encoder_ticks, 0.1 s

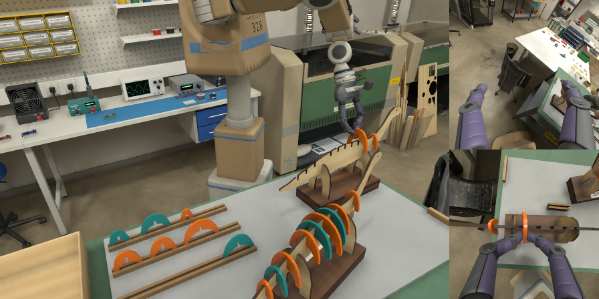R joints 101 4 -131 93 -68 -9 -49, 445 -220 206, 30 -31 -90, -67 -74 3, 0, tips 0 -8 145, 0 8 146. L joints 39 78 -19 142 -59 -21 -123, 425 294 437, 78 -35 -52, -12 -90 43, 126, tips 0 75 146, 0 -74 147. Torso joints 738. Base. Camera 381 -1117 619, -33 81 -49, 94 35 -6
3196,2088,561,3107,1280,1942,1488,0,0,-8,145,0,8,146,2488,2933,1832,3668,1372,1807,645,126,0,75,146,0,-74,147,738,0,0,2048

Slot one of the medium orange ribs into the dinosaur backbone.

3192,2085,560,3099,1279,1945,1487,0,0,14,133,0,-28,122,2488,2933,1832,3668,1372,1807,644,126,0,75,146,0,-74,147,738,0,0,2048
